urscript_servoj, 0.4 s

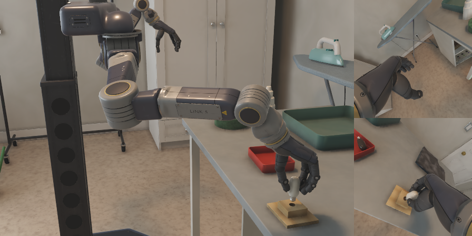R joints 91 76 -78 58 95 -63 -40, 427 -641 877, 0 0 -100, 100 0 0, 18, tips 15 32 124, 21 65 125, 4 64 125, -12 60 122, -27 61 109. L joints -90 -67 143 109 76 -109 0, 348 446 1048, 0 0 -100, -100 0 0, 73, tips 15 -3 124, 21 -91 125, 4 -91 125, -12 -92 122, -28 -93 108. Torso joints 519. Base. Camera -3 -1386 1312, 20 93 -31, 98 -21 -2
servoj([1.5902, 1.3295, -1.3571, 1.0134, 1.6555, -1.0962, -0.7051]) # right
rq_move(208) # right
set_thumb([0.015, 0.032, 0.124]) # right
set_index([0.021, 0.065, 0.125]) # right
set_middle([0.004, 0.064, 0.125]) # right
set_ring([-0.012, 0.060, 0.122]) # right
set_little([-0.027, 0.061, 0.109]) # right
servoj([-1.5660, -1.1626, 2.4998, 1.8982, 1.3333, -1.8947, -0.0069]) # left
rq_move(61) # left
set_thumb([0.015, -0.003, 0.124]) # left
set_index([0.021, -0.091, 0.125]) # left
set_middle([0.004, -0.091, 0.125]) # left
set_ring([-0.012, -0.092, 0.122]) # left
set_little([-0.028, -0.093, 0.108]) # left
set_torso([0.519])
set_base([0.000, 0.000, 0.0000])

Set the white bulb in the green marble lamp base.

servoj([1.5652, 1.4212, -1.3119, 1.0418, 1.7840, -1.2653, -0.8490]) # right
rq_move(248) # right
set_thumb([0.016, 0.046, 0.119]) # right
set_index([0.020, 0.055, 0.122]) # right
set_middle([0.004, 0.059, 0.123]) # right
set_little([-0.027, 0.062, 0.109]) # right
servoj([-1.5678, -1.1679, 2.5023, 1.8956, 1.3363, -1.8965, -0.0045]) # left
rq_move(59) # left
set_index([0.021, -0.092, 0.125]) # left
set_little([-0.028, -0.094, 0.107]) # left
set_torso([0.517])
